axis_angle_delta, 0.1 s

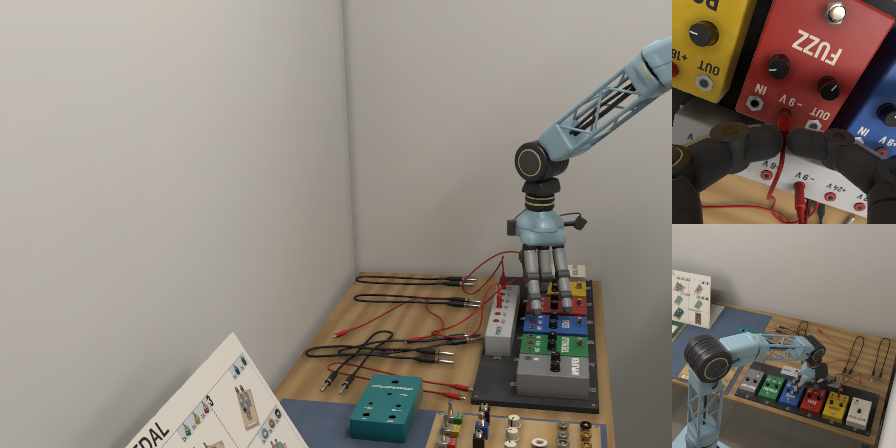R 582 -207 86, 4 -2 -100, -49 87 -4, 2, tips 0 -13 159, 30 108 170, 0 12 161, -30 102 174. Base. Camera 241 1500 722, 41 -87 -27, -91 -41 -5

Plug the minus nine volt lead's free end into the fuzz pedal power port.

position: -0.1 0.0 -1.0; rotation: 0.44 0.90 -0.01 1.1; gripper: 0.0; thumb: 0.0 2.1 -1.5; index: 0.0 0.0 0.0; middle: 0.0 -3.3 -2.5; ring: 0.0 0.6 -0.4
base: 0.0 0.0 0.0
